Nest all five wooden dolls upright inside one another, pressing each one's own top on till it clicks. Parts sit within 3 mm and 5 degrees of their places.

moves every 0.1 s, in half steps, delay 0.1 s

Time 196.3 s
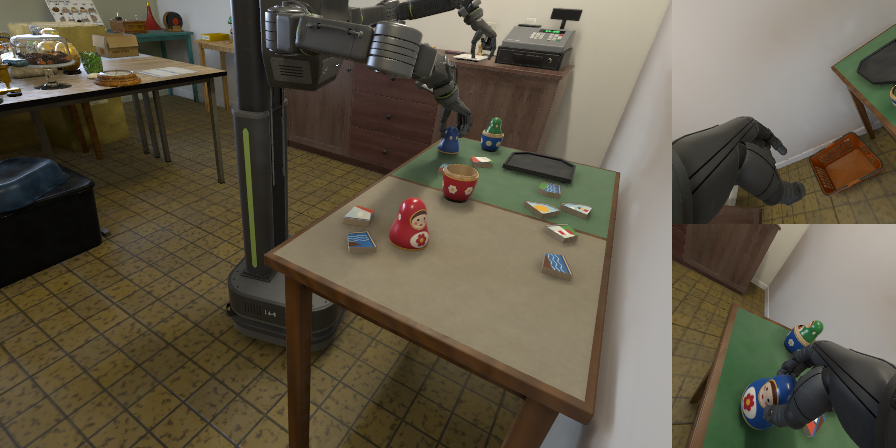C531 R591583527500600500591500542036t513514605i518562606m504564605r489557602l477559592e530522455 L630541610500600499404500529026t513487605i512434605m505464562r492466555l482467550e551516664

R565404526
R584404535m500491498
R598410541499502498500t501523494
R606418545499504498500
R613428547e554478607
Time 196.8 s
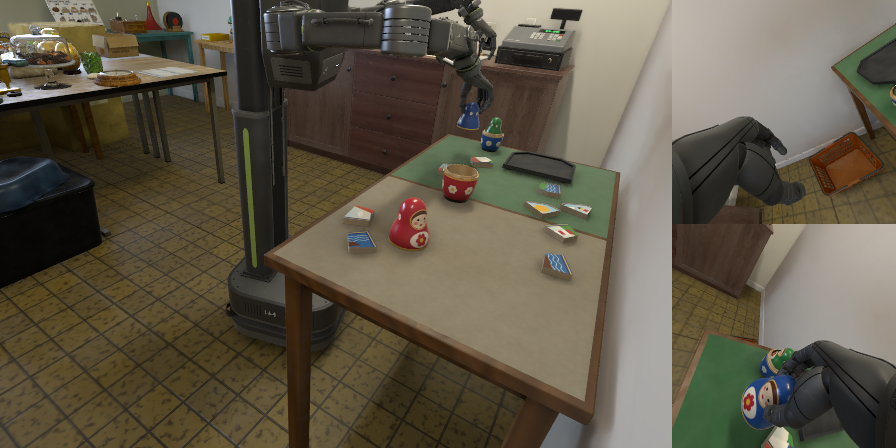C531 R607565534499600500591501541036t513515605i518562605m503564606r489557602l477559592e538514466 L630541611500600500404500529026t513487605i512434605m505464562r492466555l482467550e551516664

R613440547e550488614
R603468543501502497500e543502612
R584496535
R553510521
R526510511
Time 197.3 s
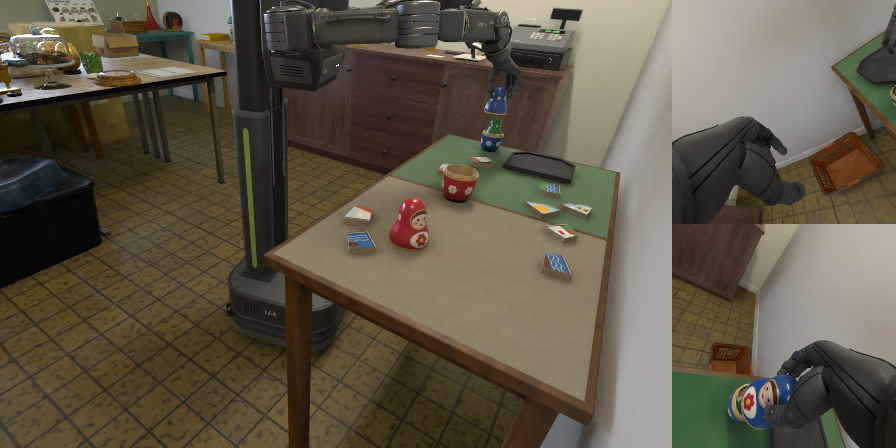C531 R626559542499600500592501540036t513515605i518562605m503564606r489558602l477559592e546514486 L630541611500600499404500529026t513487605i512434605m505464562r492466555l482467550e551516664

hold
R500502500499502498500
hold
hold
hold
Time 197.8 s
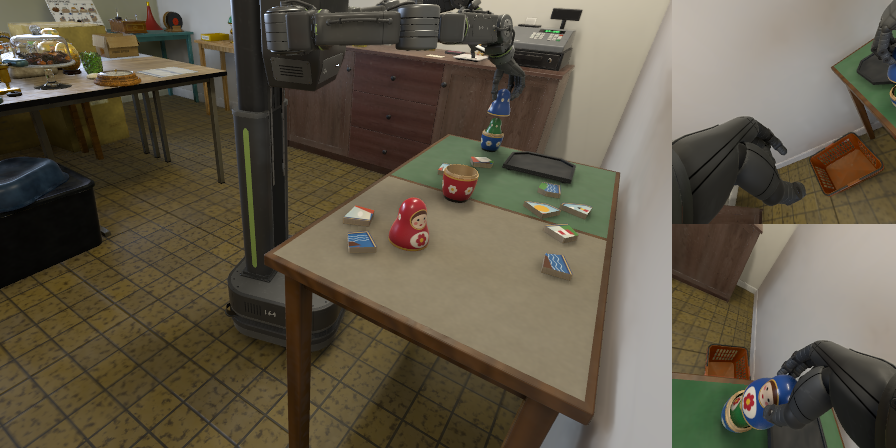C531 R627560542500600500592500539036t513515605i518562605m503564606r489558602l477559592e546515487 L630541611500600499404500529026t513487605i512434605m505464562r492466555l482467550e551516664

R497526499
R497552499
R497574499
R497574499
R497560499
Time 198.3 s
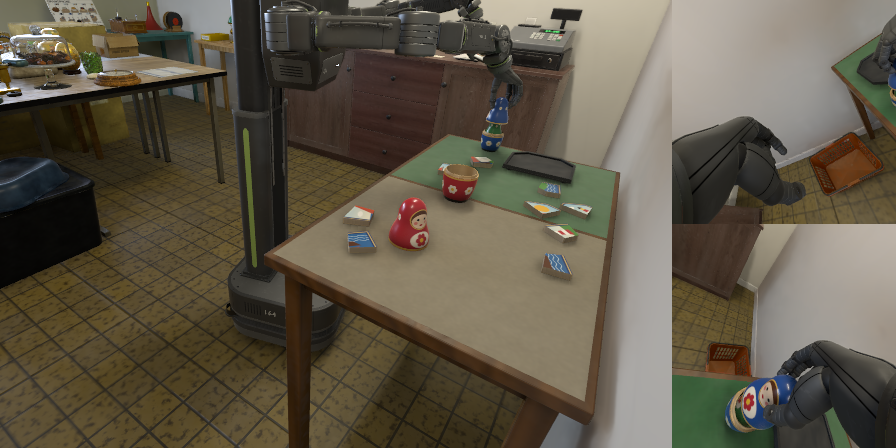C531 R628569542500600500592500539036t513515605i518562605m503564606r489558602l477559592e546520488 L630541611500600499404500529026t513487605i512434605m505464562r492466555l482467550e551516664

R496542499
R496528499
R496522499
hold
R497508497
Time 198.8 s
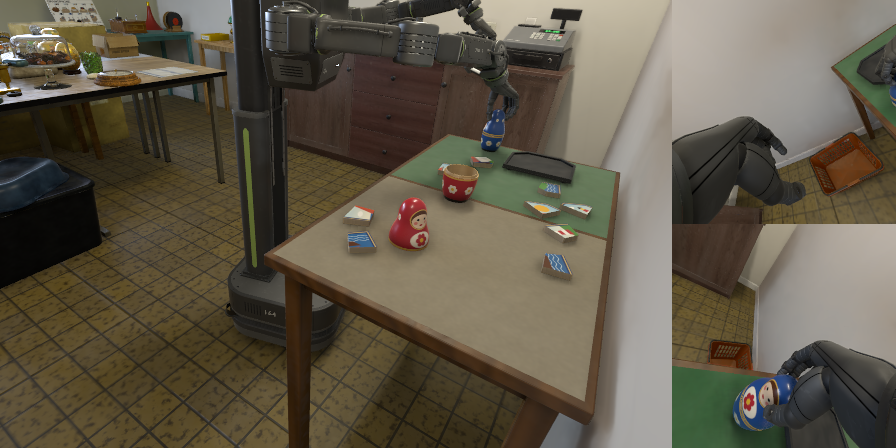C531 R628575543500600500592500539036t513515604i518562605m503564606r489557602l477559592e546523488 L630541611500600499404500529026t513487605i512434605m505464562r492466555l482467550e551516664

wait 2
R497500499
R497492499
R496476495
R493456490e497472490 Le500500500
R480432470
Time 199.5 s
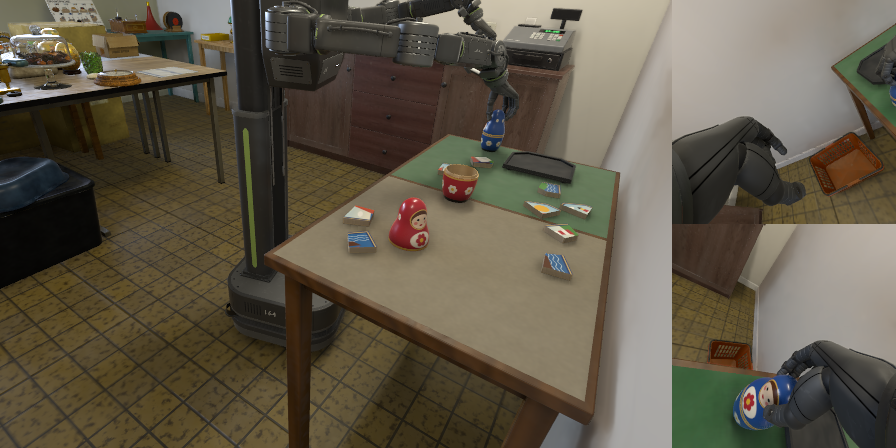C531 R628574542500600500592500539036t513515604i518562605m503564606r489557602l477559592e546522487 L630541611500600499404500529026t513487605i512434605m505464562r492466555l482467550e551516664

R468418449500502500500
R451420421
R442430399500502500500
R432448383500502500500e443468384
R428462376500502500500e432474383
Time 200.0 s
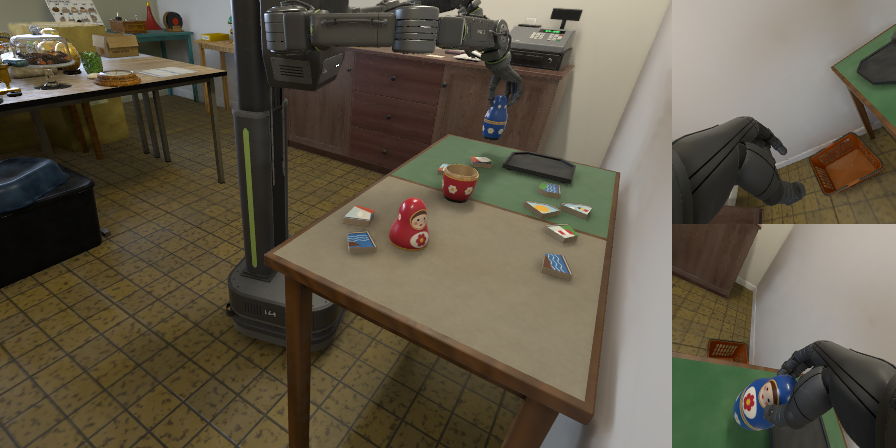C531 R621561530501600500592500538036t513515604i518562605m503564606r489557602l477559592e540513470 L630541611500600499404500529026t513487605i512434605m505464562r492466555l482467550e551516664

R425470372e425484387
R423474373501504502500e416488392
R423476371t502523494i498487497m501491497r501499500e412494399
R423476371e407494407
R424478371501502502500
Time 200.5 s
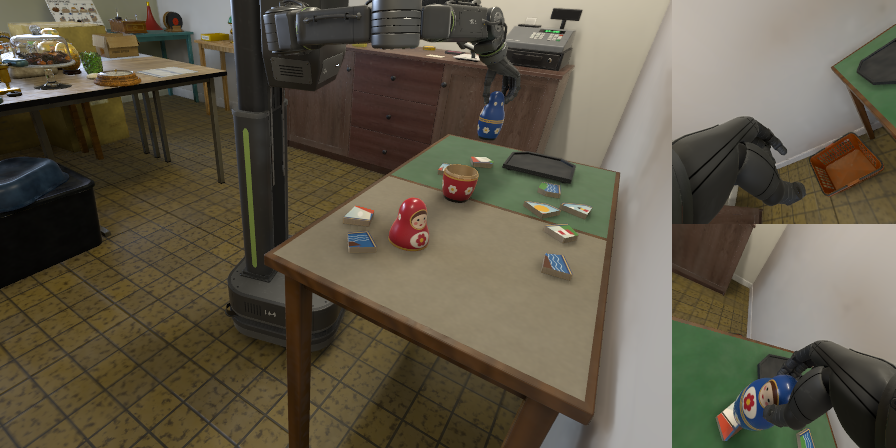C531 R607555506501600500593499536036t513515604i518562605m503564605r489558602l477559592e524511449 L630541610500600499404500529026t513487605i512434605m505464562r492466555l482467550e551515664

R424478371
R424478371500502500500
R424476371
R424476371498504501500e398508448
R425480372e399506456
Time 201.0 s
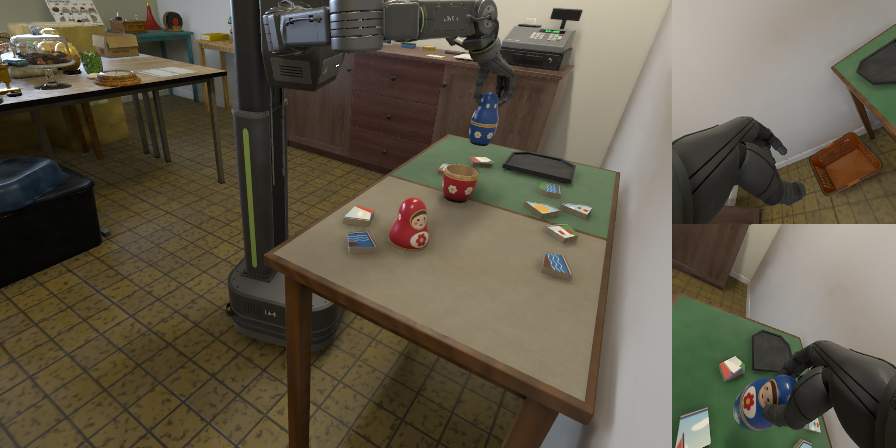C531 R593551481501600500594499535036t514514604i517562605m503564605r490558602l477559592e503512435 L630541610500600499404500529026t513487605i512434605m505464562r492466555l482467550e551516664

R425486372e398508462
R426496376501502502500t500523494e403512469
R435514392
R449530415501502502500
R467532447
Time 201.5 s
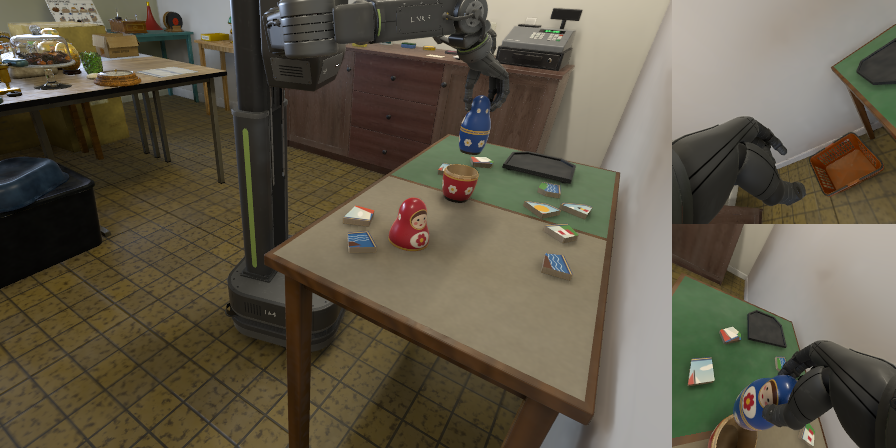C531 R580550458501600500594499533036t514514604i517562605m503564605r490558602l477559592e485515429 L630541610500600499404500529026t513487605i512434605m505464562r492466555l482467550e551516664

hold
hold
hold
hold
hold
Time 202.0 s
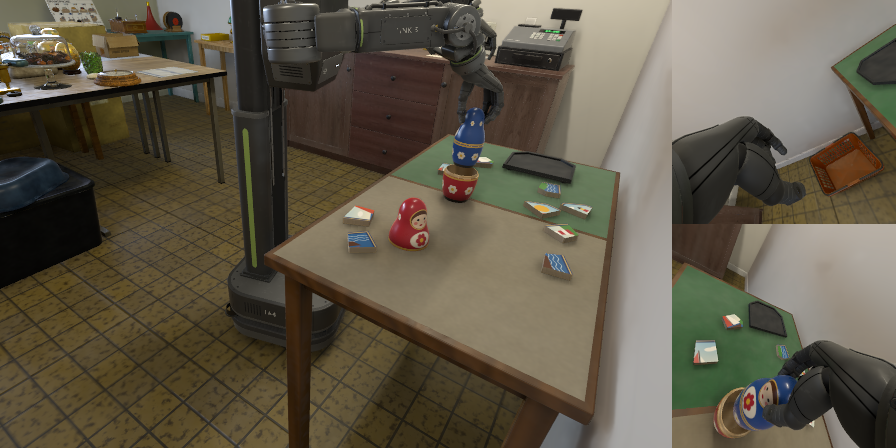C531 R577554453500600500594500533036t514514604i517562605m503564605r490558602l477559592e483516428 L630541610500600500404500529026t513487605i512434605m505464562r492466555l482467550e551516664

hold
hold
R499498503
hold
hold
Rt499523495i500488497r500498500
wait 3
